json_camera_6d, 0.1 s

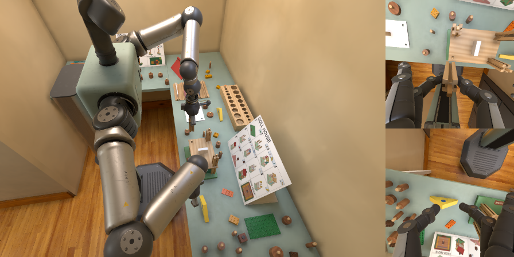R -11 309 838, -3 63 78, -41 -72 56, 37, tips 0 -29 145, 23 102 129, 0 26 147, -23 101 131. L -7 -39 983, -2 62 78, 17 77 -61, 18, tips 0 19 144, 23 -84 143, 0 -16 146, -23 -90 140. Base. Camera 1035, 2 -63 -78
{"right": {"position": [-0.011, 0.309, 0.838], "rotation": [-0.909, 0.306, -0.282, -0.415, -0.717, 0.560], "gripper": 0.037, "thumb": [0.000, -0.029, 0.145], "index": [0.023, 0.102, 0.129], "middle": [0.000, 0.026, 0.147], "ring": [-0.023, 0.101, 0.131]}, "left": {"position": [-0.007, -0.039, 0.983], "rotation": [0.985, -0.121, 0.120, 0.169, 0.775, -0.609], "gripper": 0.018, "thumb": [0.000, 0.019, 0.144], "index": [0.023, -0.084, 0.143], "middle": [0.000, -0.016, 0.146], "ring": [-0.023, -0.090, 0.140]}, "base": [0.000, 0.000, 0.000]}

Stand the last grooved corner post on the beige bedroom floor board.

{"right": {"position": [-0.011, 0.308, 0.839], "rotation": [-0.910, 0.305, -0.282, -0.414, -0.715, 0.563], "gripper": 0.037, "thumb": [0.000, -0.028, 0.145], "index": [0.023, 0.103, 0.130], "middle": [0.000, 0.026, 0.147], "ring": [-0.023, 0.103, 0.128]}, "left": {"position": [-0.007, -0.040, 0.983], "rotation": [0.985, -0.121, 0.120, 0.170, 0.774, -0.610], "gripper": 0.003, "thumb": [0.000, -0.004, 0.134], "index": [0.023, -0.089, 0.140], "middle": [0.000, 0.019, 0.127], "ring": [-0.023, -0.089, 0.140]}, "base": [0.006, -0.015, 0.000]}
